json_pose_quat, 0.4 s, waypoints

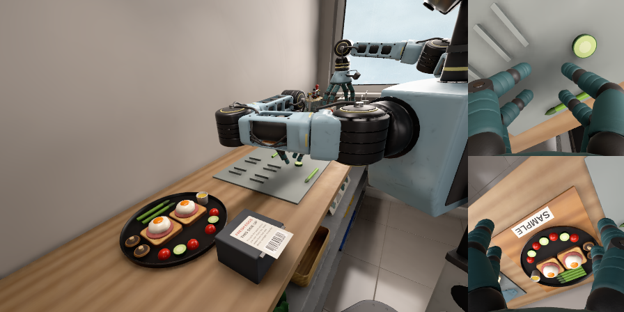R 564 -216 218, 0 0 -100, 0 100 0, 112, tips 19 -66 131, 19 66 131, -19 66 131, -19 -66 131. L 439 122 65, -1 1 -100, -12 -99 -1, 32, tips 19 24 131, 19 -24 131, -19 -24 131, -19 24 131. Base. Camera -210 573 418, 87 -30 -39, -35 -93 -8
{"right": {"position": [0.564, -0.216, 0.218], "rotation": [0.001, -0.001, -1.000, 0.001], "gripper": 0.112, "thumb": [0.019, -0.066, 0.131], "index": [0.019, 0.066, 0.131], "middle": [-0.019, 0.066, 0.131], "ring": [-0.019, -0.066, 0.131]}, "left": {"position": [0.439, 0.122, 0.065], "rotation": [0.005, -0.998, 0.061, 0.003], "gripper": 0.032, "thumb": [0.019, 0.024, 0.131], "index": [0.019, -0.024, 0.131], "middle": [-0.019, -0.024, 0.131], "ring": [-0.019, 0.024, 0.131]}, "base": [0.000, 0.000, 0.000]}

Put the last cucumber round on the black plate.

{"right": {"position": [0.564, -0.217, 0.218]}, "left": {"position": [0.467, 0.063, 0.061], "rotation": [0.001, -1.000, -0.018, -0.002], "thumb": [0.019, 0.024, 0.130], "middle": [-0.019, -0.023, 0.131]}}
